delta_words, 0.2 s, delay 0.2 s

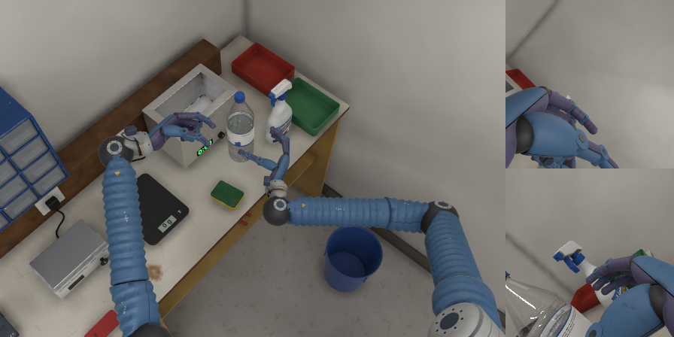R 23 1288 851, -62 0 78, 78 0 62, 110, tips 15 -21 141, 23 104 143, 6 104 142, -10 105 137. L -110 1059 725, 98 -2 -21, -21 -11 -97, 28, tips 16 -11 144, 15 -71 142, 6 -35 80, -8 -32 71. Camera 2272, 0 86 51, 100 -1 0

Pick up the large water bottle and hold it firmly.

R left 7 away 8 close 1t500500500i500500499m500500500r500500500 L right 0 close 2t499499500i500500500m500501501r500500500
